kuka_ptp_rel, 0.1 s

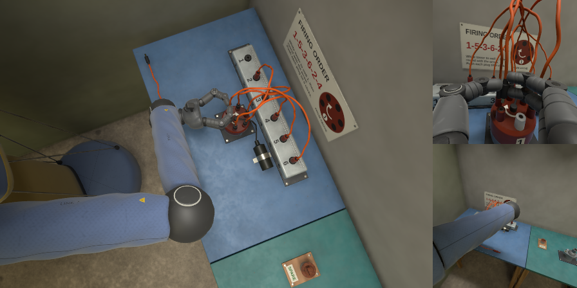R joints 80 27 -128 103 -50 -111 -92, 850 -221 155, 95 -30 5, -31 -95 4, 6, tips 0 -15 157, 15 12 160, -15 15 159. Torso joints 901. Base. Camera 651 -466 1121, 9 15 -98, 88 -48 0

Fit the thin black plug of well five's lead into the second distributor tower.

PTP_REL {A1 -0.43, A2 -0.17, A3 0.11, A4 -0.17, A5 0.10, A6 -0.28, A7 -0.07}
GRIP(0.0)
